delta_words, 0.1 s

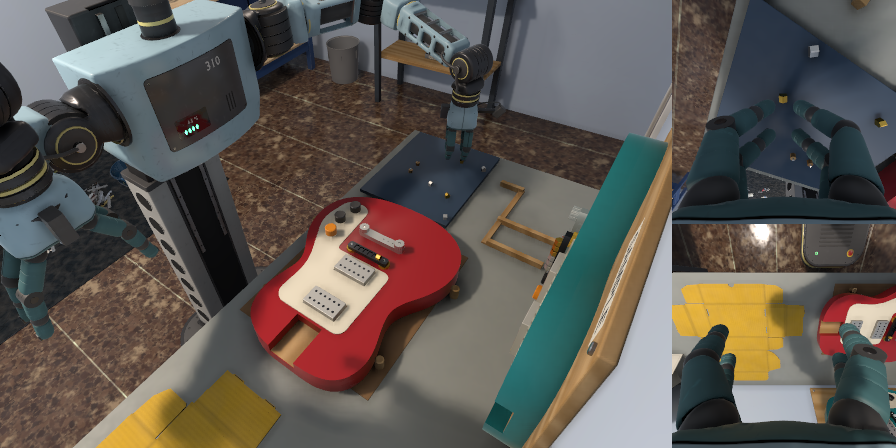R -304 363 298, 0 100 0, 60 0 80, 112, tips 19 -66 131, 19 66 131, -19 66 131, -19 -66 131. L 250 638 876, -2 100 0, -17 0 -98, 18, tips 19 17 131, 19 -17 131, -19 -17 131, -19 17 131. Base. Camera 684, -5 71 71, 100 7 0

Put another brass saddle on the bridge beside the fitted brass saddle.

Rt500500500i500500500m500500500r500500500 L down 13 ccw 1 open 1t500501500i500500500m500499500r500501500 B500500500
